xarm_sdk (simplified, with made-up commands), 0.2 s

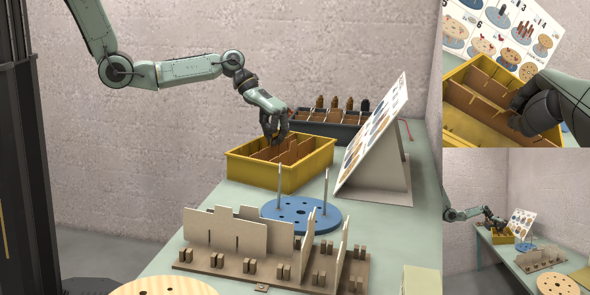R 675 17 96, 8 -5 -100, 82 -57 9, 0, tips 19 45 149, 31 63 150, 8 64 149, -14 51 67. Base. Camera 568 -1422 541, -4 95 -31, 100 4 0
arm.set_servo_cartesian([675.2, 16.6, 95.8, 174.8, -0.3, 55.4])
arm.set_gripper_position(0)
arm.move_thumb(19.0, 44.5, 148.6)
arm.move_index(31.1, 63.1, 150.2)
arm.move_middle(8.5, 63.9, 149.3)
arm.move_ring(-13.5, 51.5, 67.0)
base.move(0.0, 0.0, 0.0)

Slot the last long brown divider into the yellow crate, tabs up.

arm.set_servo_cartesian([674.5, 16.7, 101.2, 174.9, -0.3, 55.4])
arm.set_gripper_position(8)
arm.move_thumb(19.0, 44.1, 148.2)
arm.move_index(30.9, 63.7, 150.0)
arm.move_middle(8.3, 64.6, 148.9)
arm.move_ring(-13.5, 51.5, 66.9)
